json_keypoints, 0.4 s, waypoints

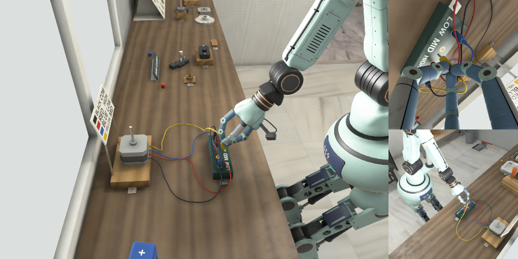R 443 67 96, 63 8 -78, 77 10 63, 4, tips 0 -16 147, 7 1 142, -7 0 142. Base. Camera 595 759 723, -7 -77 -64, -100 9 0
{"arm": {"points": [368.2, 58.0, 189.4, 434.0, 66.1, 88.7, 452.6, 68.5, 104.0], "thumb": [0.0, -16.1, 146.6], "index": [6.8, 0.7, 141.8], "middle": [-7.4, 0.4, 142.0]}, "base": [0.0, 0.0, 0.000]}

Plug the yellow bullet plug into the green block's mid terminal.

{"arm": {"points": [366.9, 61.7, 184.2, 437.7, 71.2, 87.0, 454.7, 73.3, 102.4], "thumb": [0.0, -14.9, 146.2], "index": [-6.6, -2.1, 133.1], "middle": [6.3, -1.0, 134.1]}, "base": [0.0, 0.2, 0.000]}
